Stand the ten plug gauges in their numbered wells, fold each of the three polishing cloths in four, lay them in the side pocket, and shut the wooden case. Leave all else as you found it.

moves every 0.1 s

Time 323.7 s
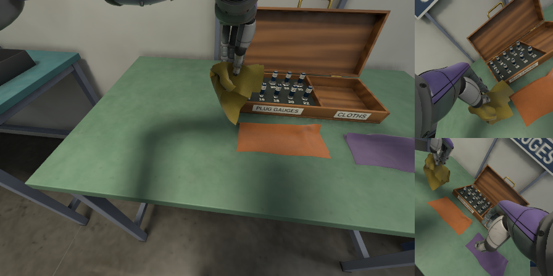C550 R590534301499600500482499598046t515516624i521578625m504578625r488577622e623519216 L512544338500600500487500401000t515466624i521451625m502452625r488453622e435502299 E509549

B511462502
B512462502
B512461501
B512460501
B512459501
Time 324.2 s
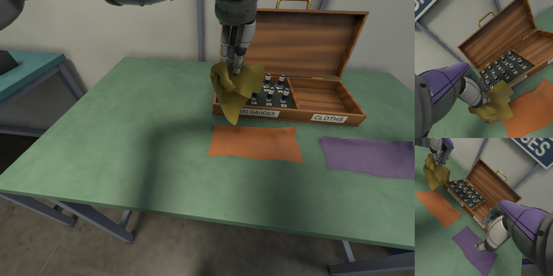C550 R590534301499600500482500598046t515516624i521578625m504578625r488577622e622519215 L512544338500600500487500401000t515466624i521451625m502452625r488453622e435502299 E509549

B513458502
B513458502
B513459502
B512459501
B512460501
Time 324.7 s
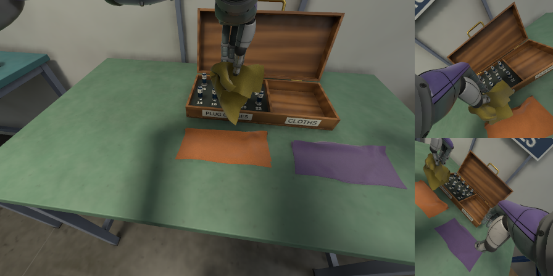C550 R590534301499600500482500598046t515516624i521578625m504578625r488577622e625519216 L512544338500600500487500401000t515466624i521451625m502452625r488453622e437502299 E509549

B512460501
B512460502
B512461502
B512462502
B512463501
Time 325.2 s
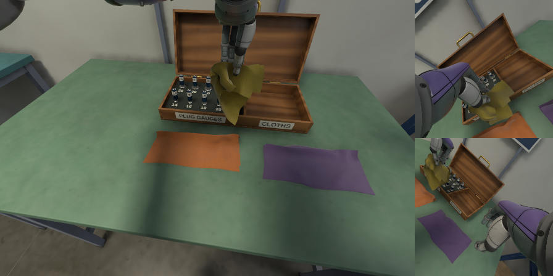C550 R590534301499600500482499598046t515516624i521578625m504578625r488577622e622519216 L512544338500600500487500401000t515466624i521451625m502452625r488453622e434502299 E509549

B511464501
B511464501
B510467501
B510468501
B509469501
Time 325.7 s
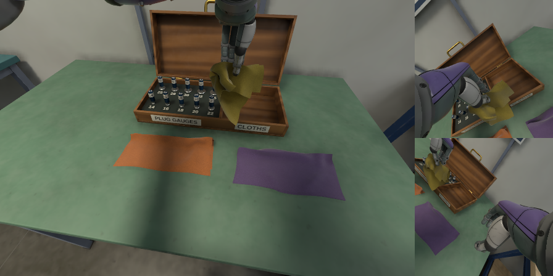C550 R590534301499600500482499598046t515516624i521578625m504578625r488577622e624519216 L512544338500600500487500401000t515466624i521451625m502452625r488453622e436502299 E509549

B509471501
B508473501
B508474501
B507477501
B507479501
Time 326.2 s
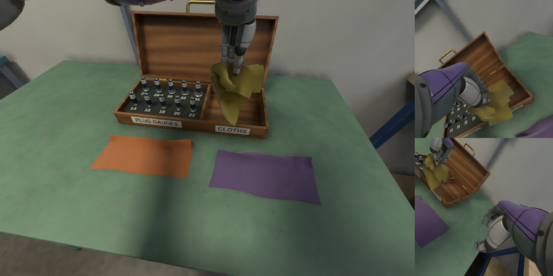C550 R590535301499600500482499598046t515516624i521578625m504578625r488577622e622519216 L512544338500600500487500401000t515466624i521451625m502452625r488453622e434502299 E509549

B506481501
B505483501
B504485501
B504487500
B503489500
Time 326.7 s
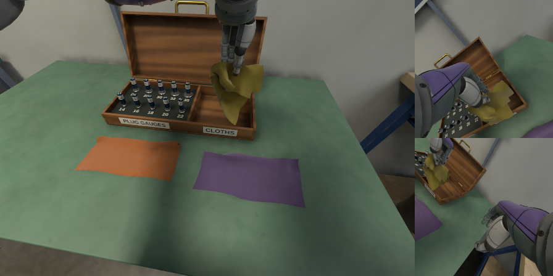C550 R590534301499600500482499598046t515516624i521578625m504578625r488577622e622519216 L512544338500600500487500401000t515466624i521451625m502452625r488453622e434502299 E509549

B503492500
B502495500
B501497500
hold
hold
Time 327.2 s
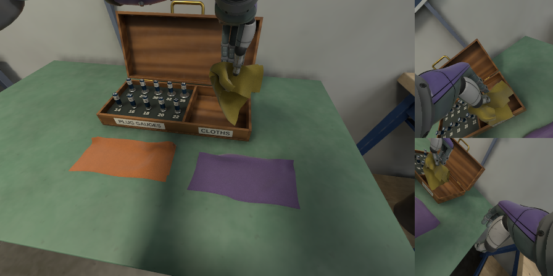C550 R590534301499600500482499598046t515516624i521578625m504578625r488577622e622519216 L512544338500600500487500401000t515466624i521451625m502452625r488453622e434502299 E509549

hold
hold
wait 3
E497499
E487494
E477488
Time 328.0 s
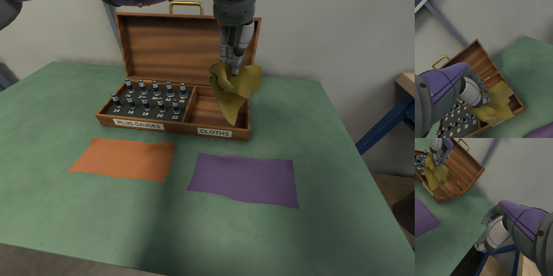C549 R589535302499600500480499598046t515516624i521578625m504578625r488577622e623519217 L511544338500600500488500401000t515466624i521451625m502452625r488453622e433502298 E508548

E475487
hold
hold
hold
hold
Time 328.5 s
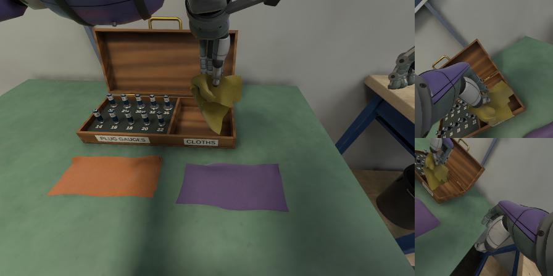C547 R582536309499600500472499596046t515516624i521578625m504578625r488577622e623520228 L501545338500600500497500400000t515466624i521451625m502452625r488453622e428503291 E503546

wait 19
L501501501
L501502503
L502504505
L503506507
L504508509
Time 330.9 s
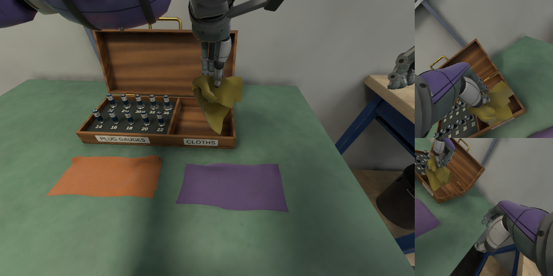C547 R582536309499600500472499596046t515516624i521578625m504578625r488577622e623520228 L502547341500600500497500400000t515466624i521451625m502452625r488453622e429504292 E503546

L504510510
L504511510
L504511509
L504512509
L503513508
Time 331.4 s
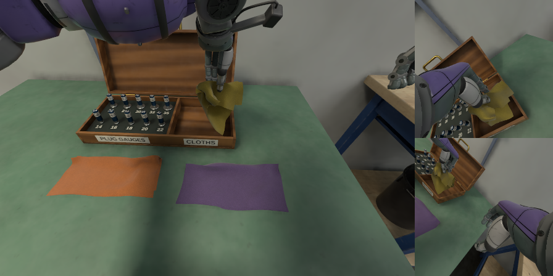C547 R582536309499600500472499596046t515516624i521578625m504578625r488577622e623520228 L504553346500600500497500400000t515466624i521451625m502452625r488453622e432508294 E503546

L502513506
L502514506
L501514505
L499515505
L497514506e499505501
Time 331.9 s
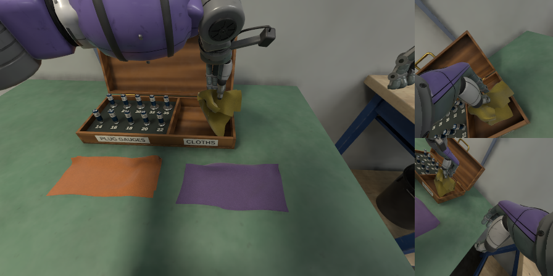C547 R582536309499600500472499596046t515516624i521578625m504578625r488577622e623520228 L504561349500600500497500400000t515466624i521451625m502452625r488453622e433512295 E503546

L497513507e500504501
L496512508
L494512508
L493511508
L493511508
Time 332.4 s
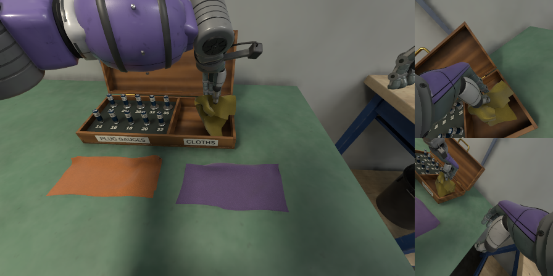C547 R582536309499600500472499596046t515516624i521578625m504578625r488577622e623520228 L502567353500600500497500400000t515466624i521451625m502452625r488453622e432516296 E503546

L493511508
L493511508
L493511508
L493511508
L493511508
